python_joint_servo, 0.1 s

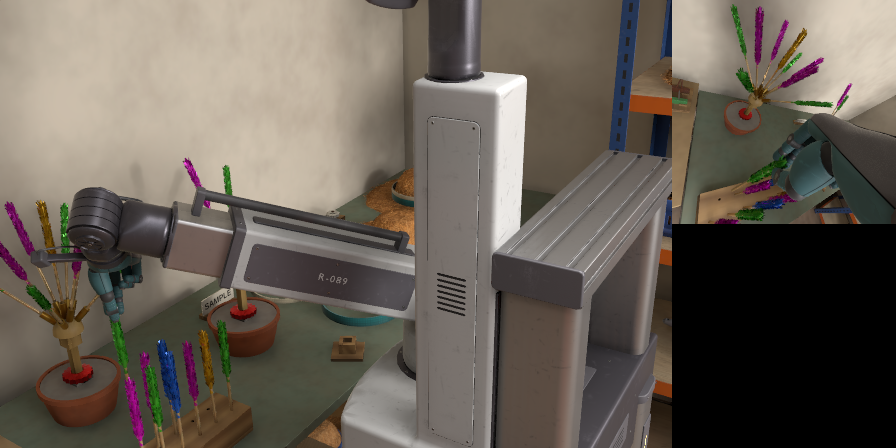R joints -47 111 62 -39 -107 76, 484 306 1096, -2 -1 -100, 74 -67 0, 6, tips 14 36 122, 24 57 122, 6 56 122, -8 29 65, -17 31 58. Torso joints 607. Base. Camera -453 979 1696, 54 -74 -40, -82 -57 -5
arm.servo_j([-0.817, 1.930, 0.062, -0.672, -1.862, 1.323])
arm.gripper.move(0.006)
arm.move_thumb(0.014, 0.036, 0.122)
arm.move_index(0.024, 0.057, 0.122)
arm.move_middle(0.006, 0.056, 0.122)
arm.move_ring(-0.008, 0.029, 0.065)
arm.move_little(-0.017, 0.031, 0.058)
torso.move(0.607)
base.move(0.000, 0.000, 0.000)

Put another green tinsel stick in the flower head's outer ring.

arm.servo_j([-0.729, 1.986, 0.077, -0.662, -1.856, 1.114])
arm.gripper.move(0.000)
arm.move_thumb(0.015, 0.042, 0.120)
arm.move_index(0.023, 0.053, 0.121)
arm.move_middle(0.007, 0.055, 0.122)
arm.move_ring(-0.008, 0.030, 0.068)
arm.move_little(-0.016, 0.031, 0.063)
